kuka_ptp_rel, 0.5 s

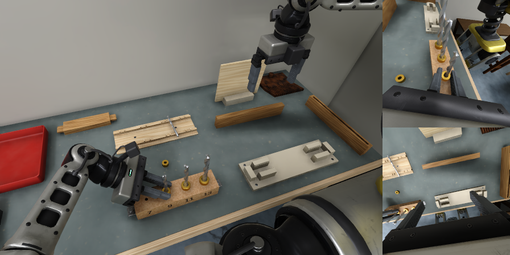R joints 135 17 -112 91 -48 86 -116, 403 -41 237, 0 0 -100, 0 -100 0, 110. L joints 67 87 -82 107 -40 83 -102, 293 284 56, -28 -77 -57, -94 35 0, 21. Torso joints 362. Base. Camera 31 323 577, 63 -24 -74, -34 -94 3

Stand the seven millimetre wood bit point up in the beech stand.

L: PTP_REL {A1 0.40, A2 0.04, A3 0.54, A4 -1.21, A5 0.36, A6 1.56, A7 -0.11}
L: GRIP(35.5)
